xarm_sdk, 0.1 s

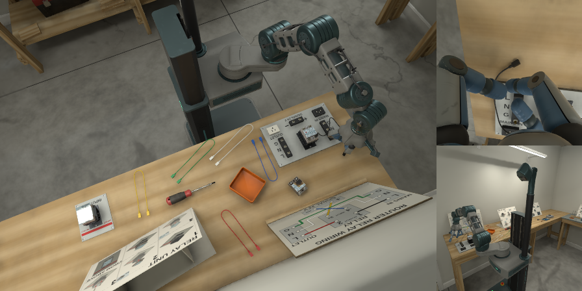R 310 -511 926, 10 2 -99, -75 66 -7, 15, tips 0 -17 128, 5 0 153, 0 17 128, -126 0 136. Base. Camera -241 -755 1996, 8 38 -92, 92 -37 -7
arm.set_servo_cartesian([309.7, -510.8, 926.0, -176.2, 4.8, -131.3])
arm.set_gripper_position(80)
arm.move_thumb(0.0, -17.3, 127.5)
arm.move_index(4.8, 0.0, 153.0)
arm.move_middle(0.0, 16.8, 127.7)
arm.move_ring(-126.1, 0.0, 135.9)
base.move(0.0, 0.0, 0.0)

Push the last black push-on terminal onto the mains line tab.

arm.set_servo_cartesian([311.5, -511.6, 912.7, -178.4, 6.3, -131.6])
arm.move_thumb(0.0, -17.2, 127.6)
arm.move_index(-8.6, 0.0, 144.1)
arm.move_middle(0.0, 17.6, 127.4)
arm.move_ring(-126.0, 0.0, 135.9)
